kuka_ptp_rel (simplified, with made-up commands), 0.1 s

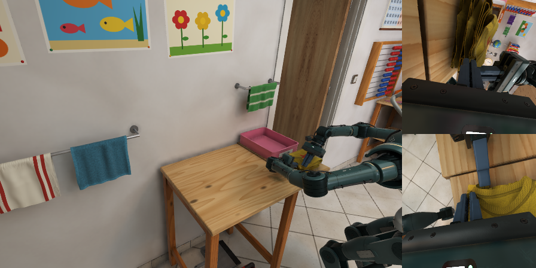R joints 77 1 -81 85 82 -64 -11, 414 192 63, -1 56 -83, 100 2 0, 5. L joints 64 67 -82 87 156 -66 -10, 448 228 52, -1 -94 -34, -1 -34 94, 2. Torso joints 342. Base. Camera -198 1265 762, 77 -48 -43, -52 -85 1

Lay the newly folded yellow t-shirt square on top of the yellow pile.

R: GRIP(7.7)
L: PTP_REL {A1 0.05, A2 -0.06, A3 0.01, A4 -0.09, A5 -0.01, A6 -0.05, A7 0.04}
L: GRIP(0.0)
